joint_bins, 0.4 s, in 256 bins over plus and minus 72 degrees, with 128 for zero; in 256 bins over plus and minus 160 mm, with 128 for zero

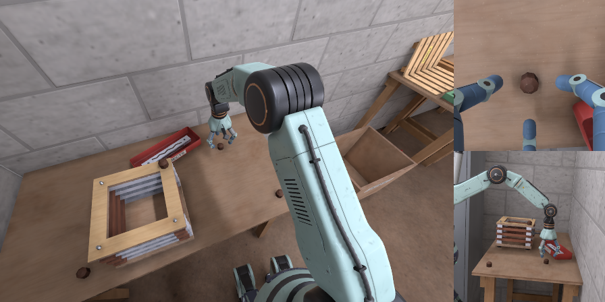R joints -10 43 75 -2 53 -54, 577 107 59, 1 0 -100, 43 90 1, 72, tips 0 -44 147, 38 22 147, -38 22 147. Torso joints 242. Base. Head -13 53. Camera 47 194 681, 59 -13 -80, -22 -98 0

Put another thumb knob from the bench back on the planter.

128 131 128 128 125 128 87 128 138 128 120 123 128 136 123 128 128 128 128 128 128 128
